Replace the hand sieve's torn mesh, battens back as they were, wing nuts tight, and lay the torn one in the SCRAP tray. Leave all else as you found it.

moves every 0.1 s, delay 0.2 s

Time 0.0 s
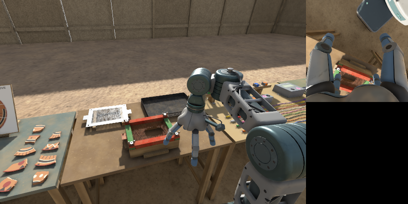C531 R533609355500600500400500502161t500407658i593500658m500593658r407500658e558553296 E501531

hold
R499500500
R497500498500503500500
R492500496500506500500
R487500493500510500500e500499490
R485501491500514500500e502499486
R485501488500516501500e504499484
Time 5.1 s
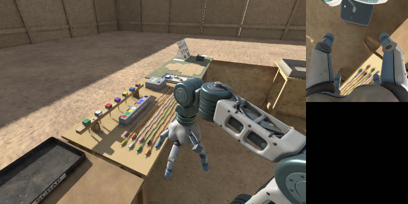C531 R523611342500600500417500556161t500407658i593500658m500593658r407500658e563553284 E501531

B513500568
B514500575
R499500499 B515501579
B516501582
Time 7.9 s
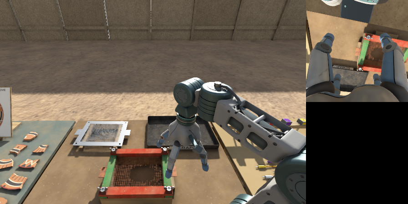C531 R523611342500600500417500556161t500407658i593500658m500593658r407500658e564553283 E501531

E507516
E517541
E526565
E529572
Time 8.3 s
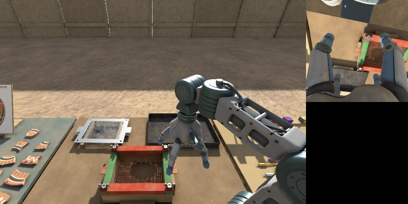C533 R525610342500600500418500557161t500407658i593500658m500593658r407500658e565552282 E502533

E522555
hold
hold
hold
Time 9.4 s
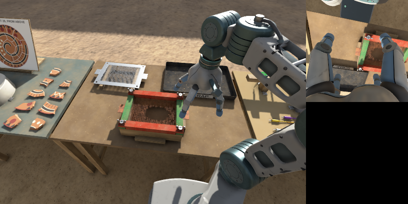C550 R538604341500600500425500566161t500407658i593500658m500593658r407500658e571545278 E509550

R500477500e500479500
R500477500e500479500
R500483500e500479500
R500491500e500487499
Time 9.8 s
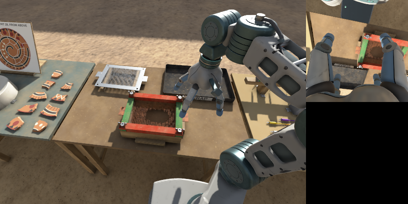C550 R538603341500600500425500566161t500407658i593500658m500593658r407500658e571545278 E509550

hold
hold
hold
hold
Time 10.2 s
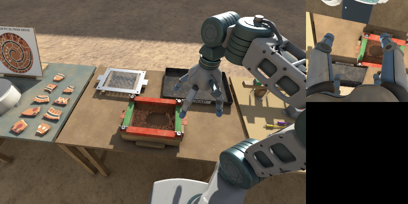C550 R538604341500600500425500566161t500407658i593500658m500593658r407500658e571546277 E509550

R496509496500497500500t500503500i497500500m500497500r503500500
R492519491500494500500t500512500i488500500m500488500r512500500
R488527487500490500500
R486532485500488500500t500511500i489500500m500489500r511500500
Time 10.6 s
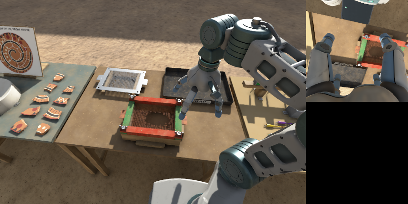C550 R537606340500600500423500564161t500409658i592500658m500592658r408500658e571546277 E509550

R485535484500488500500t500511499i490500499m500490499r510500499
R485535483500488500500t500511500i489500500m500489500r511500500
R486532485500489500500t500511500i489500500m500489500r511500500
R488528487500490501500t500512500i489500500m500489500r511500500
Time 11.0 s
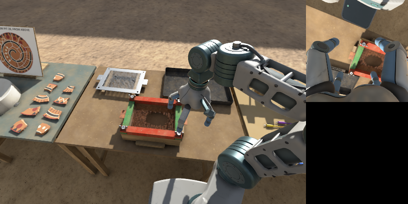C550 R530622333500600500412500548130t500427657i575500658m500575658r425500658e573546276 E509550

R490523489500492501500t500512500i489500500m500489500r511500500
R493517491500494500500t500511500i489500500m500489500r511500500
R496509495500496500500t500512500i489500500m500489500r511500500
R499503499t500512500i489500500m500489500r511500500
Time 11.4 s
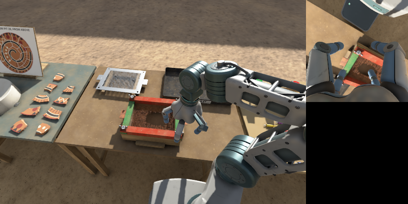C550 R526632329500600500408500538106t500439658i564500658m500564658r436500658e573546277 E509550

Rt500512500i488500500m500488500r512500500
Rt500512500i488500500m500488500r512500500
Rt500505500i488500500m500488500r512500500
Rt500505500i494500500m500494500r506500500
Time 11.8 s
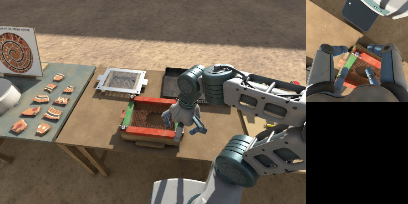C550 R526633328500600500407500536079t500454658i551500658m500551658r449500658e573546278 E509550

Ri494500500m500494500r506500500
Rt500505499i495500499m500495499r505500499
R500500497t500501499i498500499m500498499r502500499
R500503482t500499500i498500500m500498500r502500500
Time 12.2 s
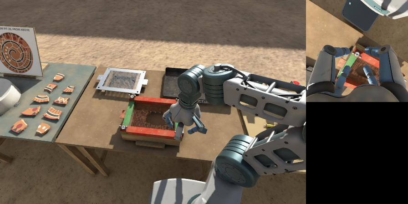C550 R526633328500600500407500536063t500460658i542500658m500542658r458500658e573546278 E509550

R501507468t500499500
R502510464e523503494
R501513469e517500499
R501517481e505497502
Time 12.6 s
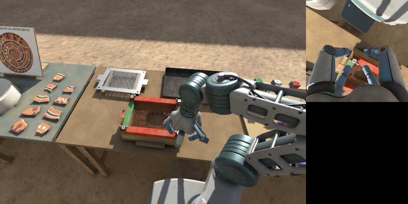C550 R526635319500600501407500536060t500460657i540500658m500540658r460500658e578548276 E509550

R501519495e494495503
R505513513e486493502
R507504527
R500500529r499500500
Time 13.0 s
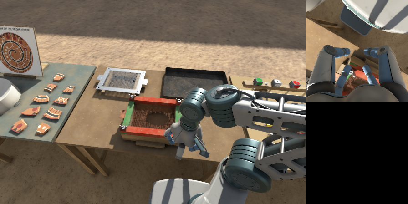C550 R527642313500600500407500536060t500461657i539500658m500539658r461500658e581547276 E509550

R488500523
R477500510r496500501
R473499498
R475499487r497500500
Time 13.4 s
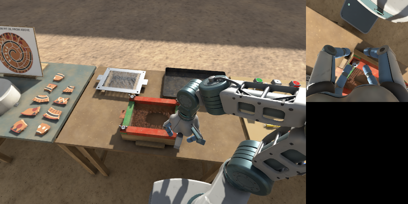C550 R523643324500600500407500536060t500461657i539500658m500539658r462500657e572545282 E509550

R483500479500500500500
R497500477r503500499
R510500480r505500499
R521500488r507500499
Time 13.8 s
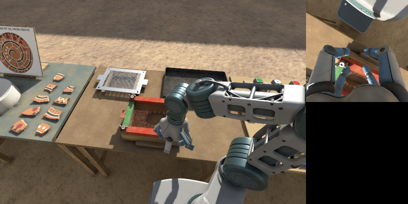C550 R516642318500600500407500536060t500461657i539500658m500539658r455500658e571545283 E509550

R527500499r508500499
R527500511r506500499
R521500520
R507500524
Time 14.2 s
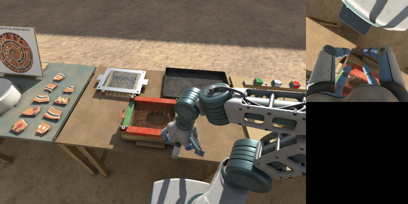C550 R524642315500600500407500536060t500461657i539500658m500539658r464500657e578546279 E509550

R493500522r495500501
R480500513r494500501
R473500502r493500501
R473500490r494500501
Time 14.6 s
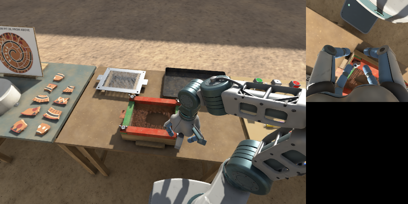C550 R526642323500600499407500537060t500461657i539500658m500539658r466500656e574545279 E509550

R479500481r497500501
R493499477r501500500
R506499478r504500500
R518500485r506500499
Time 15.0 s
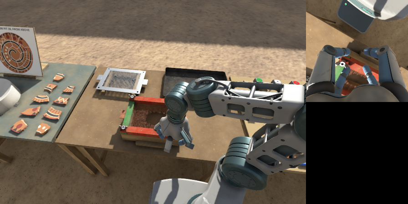C550 R516642318500600500407500537060t500461657i539500658m500539658r455500658e570545284 E509550

R526500495r507500499
R528500508r507500499
R524500518r503500499
R511501524
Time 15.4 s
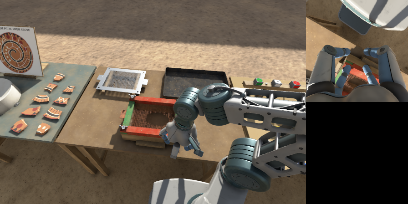C550 R524642314500600500407500536060t500461657i539500658m500539658r462500657e578546279 E509550

R497501524500501500500r496500501
R483500516r494500502
R475499505r493500502
R473499493
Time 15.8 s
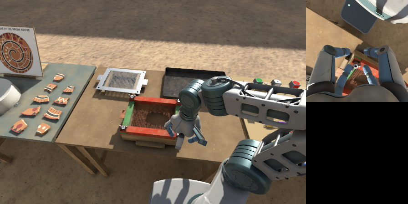C550 R526642323500600500407500537060t500461657i539500658m500539658r465500656e575545279 E509550

R477500483r497500500
R489500477
R502500477r503500499
R515500484r506500499
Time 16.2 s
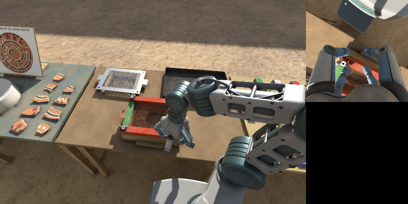C550 R516642319500600500407500537060t500461657i539500658m500539658r455500658e571545283 E509550

R524500493r507500499e517500483
R528500505r507500499
R527500514r504500499
R514500523
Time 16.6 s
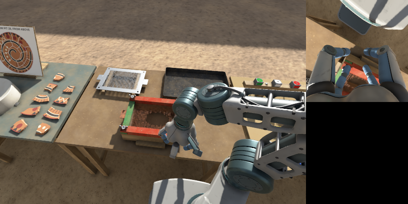C550 R523642314500600500407499536060t500461657i539500658m500539658r461500657e577545279 E509550

R501500524r497500501
R487500518r495500502
R477500509r494500502
R472500497r494500502
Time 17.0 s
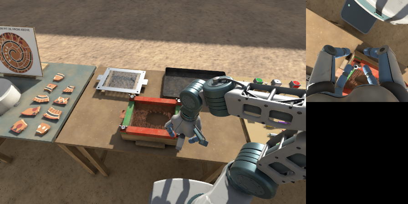C550 R527642322500600500407500537060t500461657i539500658m500539658r465500656e576545278 E509550

R474500486r496500501
R485500478
R498500476r503500499
R513499481
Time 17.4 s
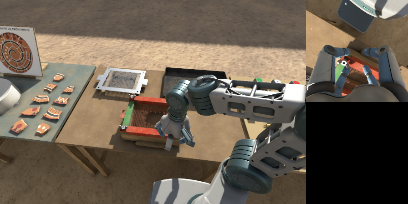C550 R517642320500600500407500537060t500461657i539500658m500539658r456500659e570545283 E509550

R523500489r506500498
R527500502r506500498
R527500513r505500499
R518500521r500500499
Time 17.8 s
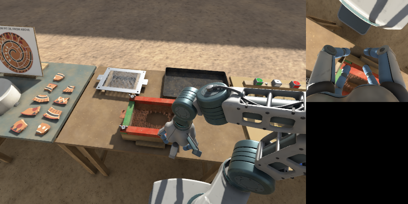C550 R522641314499600501407499536060t500461657i539500658m500539658r460500657e577545279 E509550

R506500524r497500501
R490500520r497500501
R482500514t500504500i494500499m500494499r502500501
R491502513i494500500m500494500r503500501
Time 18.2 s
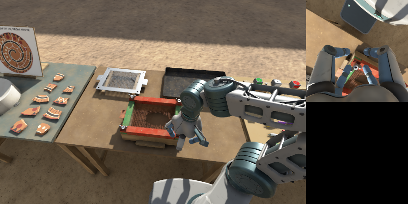C550 R527641322500600500407500537060t500461657i539500658m500539658r462500656e576545277 E509550

R506503514t500504501r504500501
R509502509t500504500i496500500m500496500r505500500
R504501503i495500498m500495498r505500498
Rt500510496i484500494m500484494r516500494
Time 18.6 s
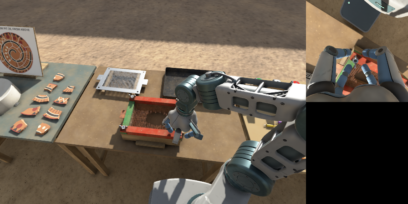C550 R525642328500600500407500537050t500465658i534500658m500534658r465500658e571545282 E509550

Rt500503499i495500498m500495498r506500498
Rt500507498i490500497m500490497r511500497
Rt500496502i508500503m500508503r493500503
Rt500496502
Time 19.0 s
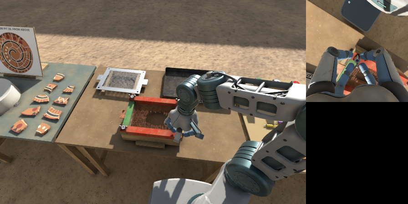C550 R526642328500600500407500537033t500472655i524500654m500524654r475500654e571545282 E509550

Rr491500503
Rt500503501i499500502m500499502r501500502
R500501500500501500500t500502499i496500499m500496499r504500499
Rt500504500i497500500m500497500r504500500
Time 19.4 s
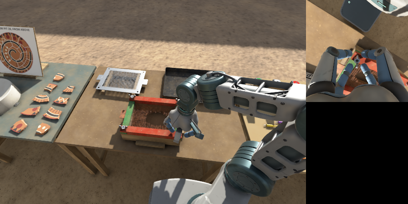C550 R526642328500600500407500537043t500468657i530500657m500531657r469500657e571545282 E509550

Rt500505500i495500500m500495500r505500500
Rt500504501i497500501m500497501
Rt500505500i496500500m500496500r504500500
Rt500505500i496500500m500496500r505500500
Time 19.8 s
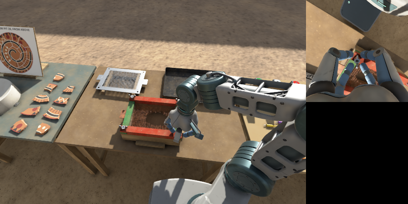C550 R526643328500600500407500538032t500475657i525500657m500525657r475500657e571545282 E509550

Rt500505500i495500500m500495500r505500500
Rt500505500r504500500
Rt500505500i495500500m500496500r505500500
Rt500505500i495500500m500495500r505500500
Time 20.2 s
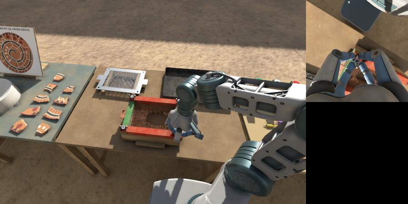C550 R526643328500600500407500537023t500480658i521500657m500521657r480500657e571545282 E509550

Rt500505500i495500500m500495500r505500500
Rt500501500i495500500m500499500r499500500
Rt500503498i496500498m500496498r504500498
Rt500506496i492500495m500491495r510500495
hold
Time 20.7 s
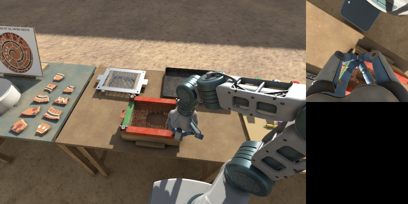C550 R526642328500600500407500537016t500484658i517500658m500518658r482500658e571545282 E509550

hold
R500494500
R501487500t500505498
R506480502500502500500
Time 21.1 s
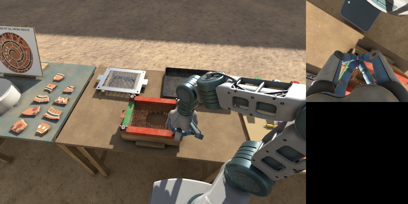C550 R526642328500600500407500538014t500485657i516500657m500517657r484500657e572545282 E509550

R516477504500505500500
R535484508500511500500
R553493512500517500500t500506497i491500496m500491495r510500495
R563499514500519500500
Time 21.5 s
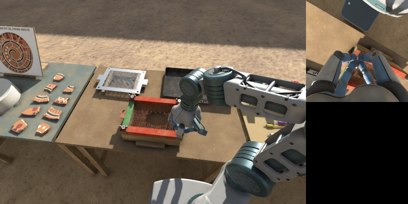C550 R529635329500600500409500540014t500485657i516500657m500517657r484500657e575545278 E509550

R564501514500519500500
R562506513500519499500t500507497i490500495m500490495r511500494
R558513513500519499500i489500495m500489495r512500494
R545532510500514499500
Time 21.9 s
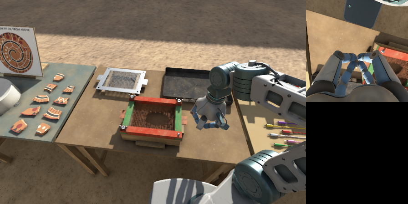C550 R553634334499600500422499563013t500485657i516500657m500517657r484500657e578545271 E509550

R529548507500509499500
R513554503
R503549501501501499500
R499537500
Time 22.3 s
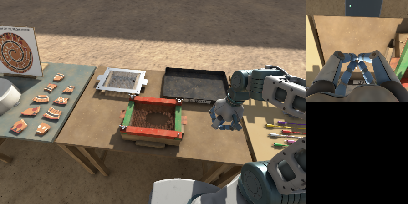C550 R573646339499600499437500578013t500485657i516500657m500517657r484500657e578545277 E509550

R499525500e501505516
R499516500
R500511499
R499506500
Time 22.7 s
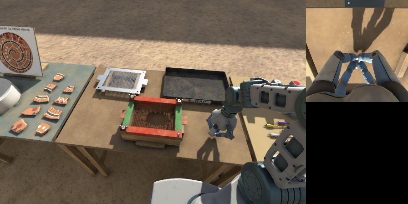C550 R574663339500600500438500578013t500485657i516500657m500517657r484500657e578547288 E509550

hold
hold
hold
R500501500t500505498i492500496m500491496r509500496
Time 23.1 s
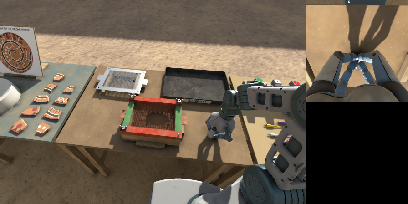C550 R574665339500600500438500578013t500485657i516500657m500517657r484500657e578548289 E509550

R500501500t500502499i497500499m500497499r503500499
Rt500499500i501500500m500501500r499500500
Rt500496500i503500500m500503500r497500500
Rt500495500i505500500m500505500r495500500
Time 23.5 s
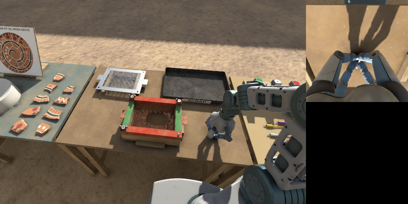C550 R574665339500600500438500578014t500485657i517500657m500518657r484500657e578548289 E509550

Rt500489500i510500500m500510500r490500500
R500501500t500488500i511500500m500511500r488500500
Rt500489500i511500500m500511500r489500500
R500498500t500489500i512500500m500512500r488500500
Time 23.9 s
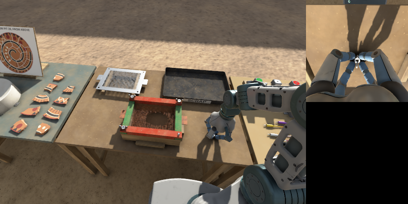C550 R574665339500600500438500578032t500475657i524500657m500526657r476500657e578548289 E509550

R500482500t500481499i520500499m500520499r480500499
R500464500t500489500i512500500m500511500r488500500
R500448500t500496500i505500500m500504500r495500500
R498441502t500503501i498500501m500497501r502500501
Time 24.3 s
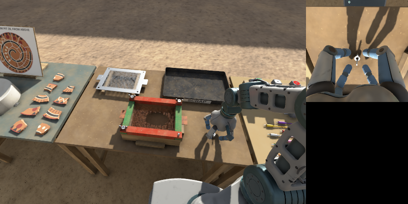C550 R573658339500600500438500578067t500457656i542500657m500543657r458500657e579546283 E509550

R488445510499496500500
R476456520499492500500
R463475532499487500500
R455491540499483500500
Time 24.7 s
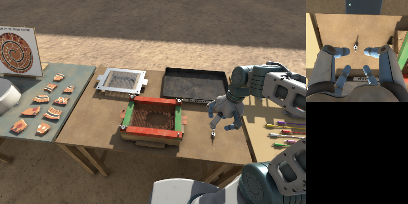C550 R570637342500600500435499576062t500460657i540500657m500540657r460500657e579545275 E509550

R450499544500482500500
R449500543500482500500
R451499541501483500500
R455500539501484500500
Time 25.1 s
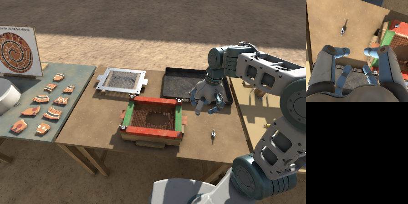C550 R551633358500600499419500559061t500460657i540500657m500540658r460500658e572546289 E509550

R463500533501487500500
R472500524501490501500
R485500513501494501500
R495500505
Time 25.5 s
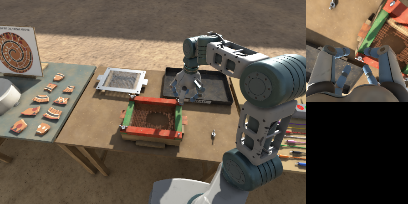C550 R534633373500600499408501540061t500460657i540500657m500540658r460500658e560549307 E509550

hold
hold
hold
R500503483
R500507466
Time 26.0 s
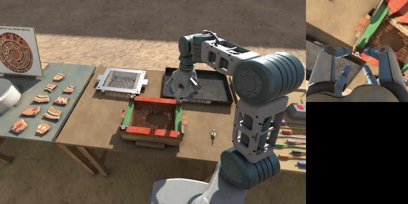C550 R531633375500600500407500537061t500460657i540500657m500540658r460500658e558551310 E509550

R501509462
R502512469
R501517482
R501519496
